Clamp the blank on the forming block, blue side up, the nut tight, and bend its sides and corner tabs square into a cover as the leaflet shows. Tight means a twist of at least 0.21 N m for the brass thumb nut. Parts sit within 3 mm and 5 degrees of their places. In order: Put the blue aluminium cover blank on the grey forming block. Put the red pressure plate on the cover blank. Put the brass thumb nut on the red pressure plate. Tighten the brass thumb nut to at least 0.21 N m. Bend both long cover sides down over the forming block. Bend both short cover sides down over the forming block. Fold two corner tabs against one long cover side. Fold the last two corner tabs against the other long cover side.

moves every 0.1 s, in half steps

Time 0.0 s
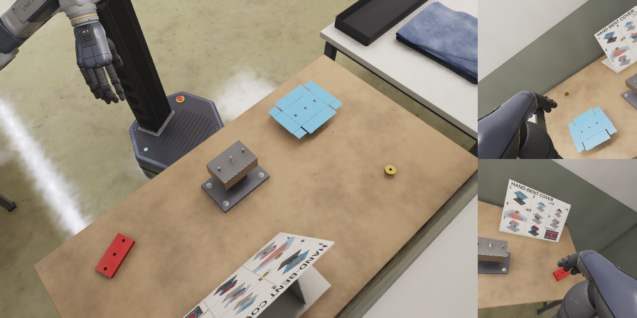C559 R416660405512599499516497401096t515488623i521606624m504606625r487607622l472604602e337647424 L514645469499599488435509576096t515512623i521394624m504394625r487393622l472396602e500648554

R498498503 L498498503
B503499498
B509496493
B518491485
B527486477
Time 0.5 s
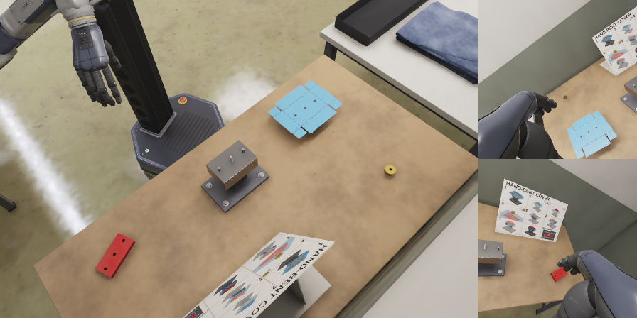C559 R415659401512599498513496401096t515488623i521606624m504606625r487607622l472604602e338647422 L515645461499599487438509578096t515512623i521394624m504394625r487393622l472396602e503648548

L504504493 B535482471
B541478466
B546475462
B550473458
B552472456
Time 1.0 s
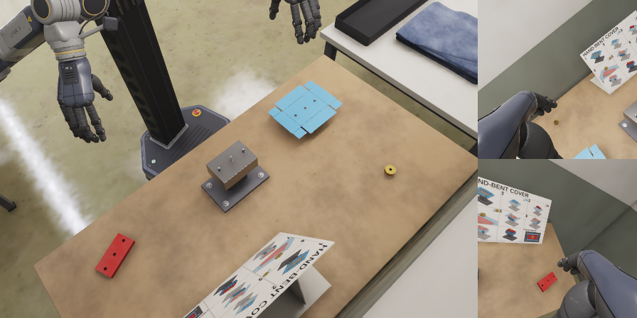C559 R411660374511599497498497400096t515488623i521606624m504606625r487607622l472604602e337647408 L519646420497599488449508586096t515512623i521394624m504394625r487393622l472396602e518648511

B553472455
B552472456
B549473458
B546476462
B541479466
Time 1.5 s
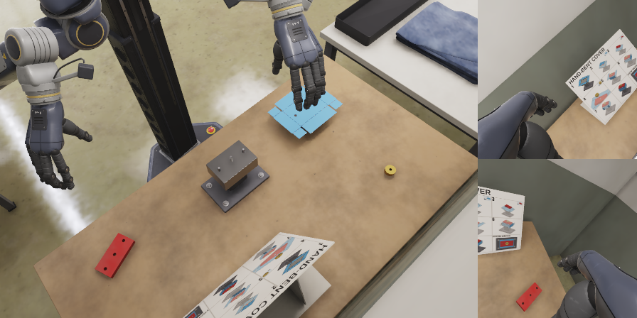C559 R402660346511599495483497402096t515488623i521606624m504606625r487607622l472604602e334647393 L515646375495599489463508593096t515512623i521394624m504394625r487393622l472396602e529648465

B534482471
B526486478
B518491485
B509496492
hold
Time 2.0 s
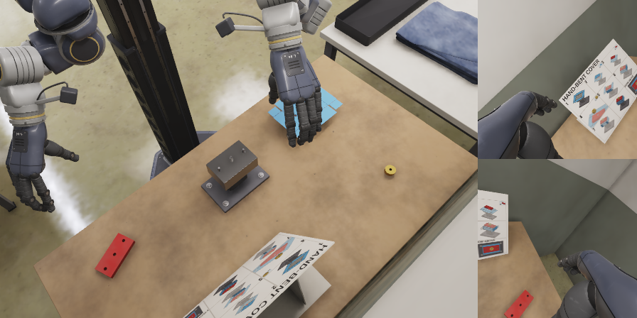C559 R397660337511599495477497403096t515488623i521606624m504606625r487607622l472604602e331647386 L512646358494599489469508595096t515512623i521394624m504394625r487393622l472396602e532648443

hold
hold
hold
hold
hold
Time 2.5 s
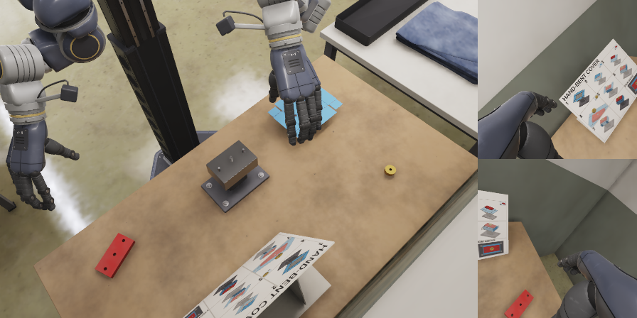C559 R397660337510599495477497403096t515488623i521606624m504606625r487607622l472604602e332647386 L512646358494599489469508595096t515512623i521394624m504394625r487393622l472396602e532648443

hold
hold
hold
hold
R500504502 L500504502
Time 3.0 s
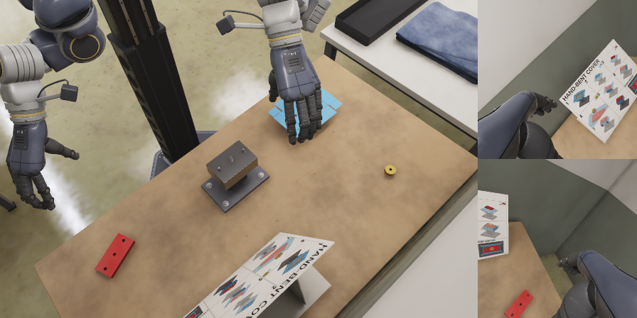C559 R397660337510599494477497403096t515488623i521606624m504606625r487607622l472604602e332647386 L512645359494599489469509595096t515512623i521394624m504394625r487393622l472396602e532648443

R500518502e502518498 L500518502e498518500
R500534504e500534500 L500536504e500534500
R502546504e500546500 L500548504e500546500
R502542502e502544498 L502542504e500544500
R500534502e502536498 L502534502e498536498
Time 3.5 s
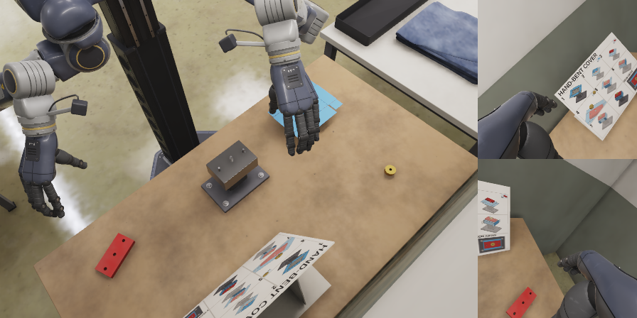C559 R397669337511599494477497403096t515488623i521606624m504606625r487607622l472604602e332656386 L512655358494599489469508595096t515512623i521394624m504394625r487393622l472396602e532657443

R500532504e500532498 L500532504e500532498
R500532504e500534496 L500532504e500534498
R500522504e503528494 L500522504e498526496
hold
hold
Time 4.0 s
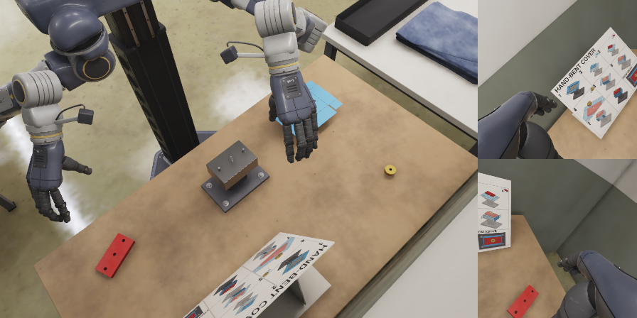C559 R397676337510599494477497403096t515488623i521606624m504606625r487607622l472604602e332664386 L512662358494599489469508595096t515512623i521394624m504394625r487393622l472396602e532664443

hold
hold
hold
E506501
E527504
E558508
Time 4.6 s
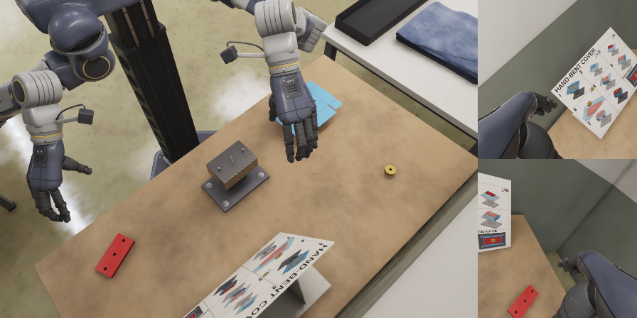C559 R397676337510599494477497403096t515488623i521606624m504606625r487607622l472604602e332663386 L512662358494599489469508595096t515512623i521394624m504394625r487393622l472396602e532664443

E585512
E596514
E585512
E555508
hold
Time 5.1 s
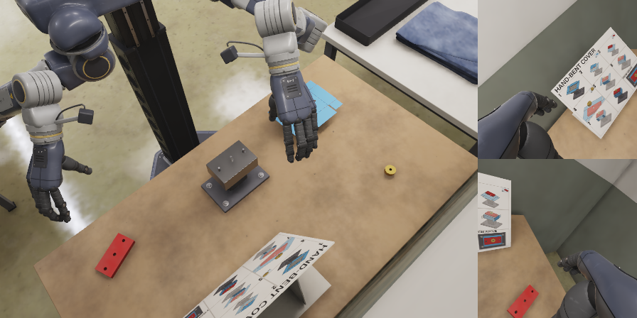C559 R397676337510599494477497403096t515488623i521606624m504606625r487607622l472604602e332663386 L512662358494599489469508595096t515512623i521394624m504394625r487393622l472396602e532664443

hold
hold
hold
hold
hold
R514500508492474504500t500504501i500496501m500496500r500496500l500497502 L511510544508482513500t500496501i500504501m500504500r500504500l500503502
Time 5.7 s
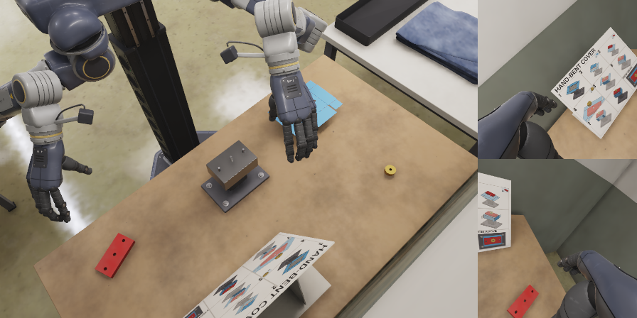C559 R397676337510599494477497403096t515488623i521606624m504606625r487607622l472604602e332663386 L512662358494599489469508595096t515512623i521394624m504394625r487393622l472396602e532664443

R528502512484450508500t500512501i500488501m500488500r500488500l500491505 L522522587515466528500t500489501i500512501m500512500r500512500l500509505
R533504516480442511500t500511501i500487501m500488500r500488500 L530528607517458534500i500512501m500512500r500512500e537524555
R533502516480440511500t500513500i500488500m500488500r500488500l501491504e511570515 L531530612521454537500t500487500i500512500m500512500r500512500l501509504e554498577
R531502515480440511500t500502500i500501500m500499500r500494500e532598500 L529532616523452536500t500488500i500511500m500512500r500512500l501510503e557484596
R531506512480440511500t500510501i500496500m500497500r500494500l500494502e549606493 L529532616523452536500t500487500i500511500m500512500r500512500l501510502e550480609
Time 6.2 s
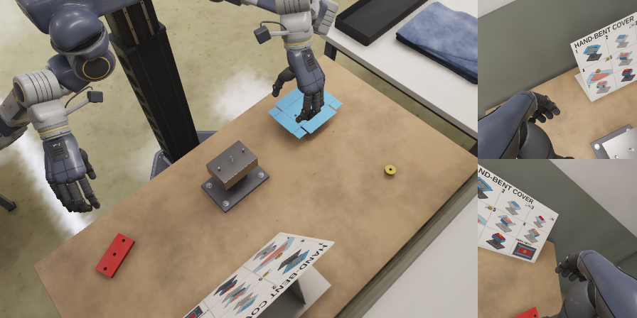C559 R405677340507598482530481406074t515503624i521591626m504592625r488591622l473593608e334680389 L517669385467594497437480575070t515496624i521412626m504410625r488410622l473408608e543667460

R528506512482440512500t500504500m500497500r500497500e553596494 L529534616524454539500t500486500i500511500m500512500r500512500l500512501e544478622
R530506514482440512500i500497500m500495500r500497500l500497501e552578495 L530534617524454539500t500488500i500511500m500512500r500512500l500512500e534476632
R531506515480440511500i500497500m500495500e547560499 L532534618521452539500t500490500i500512500m500512500r500512500l500512500e522474643
R530504514480442511500t500509500i500494500 L534536615520452538500t500491500i500513500m500512500r500512500l500512500e507472654
R527504514482442512500t500501500i500498500 L539540611517452539500t500491500i500506500m500507500r500505500l500505500e489474651
